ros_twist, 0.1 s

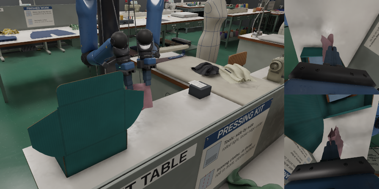R 399 -179 280, 27 7 -96, -96 2 -27, 3. L 398 -72 280, 27 -9 -96, 96 3 27, 3. Base. Camera 1167 -681 724, -71 53 -46, 59 81 3

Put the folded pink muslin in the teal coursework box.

right_twist: {linear: {x: 0.000, y: 0.000, z: 0.000}, angular: {x: 0.00, y: 0.00, z: 0.00}}
right_gripper: {position: 0.002}
left_twist: {linear: {x: 0.000, y: 0.000, z: 0.000}, angular: {x: 0.00, y: 0.00, z: 0.00}}
left_gripper: {position: 0.004}
cmd_vel: {linear: {x: -0.006, y: -0.232}, angular: {z: 0.01}}
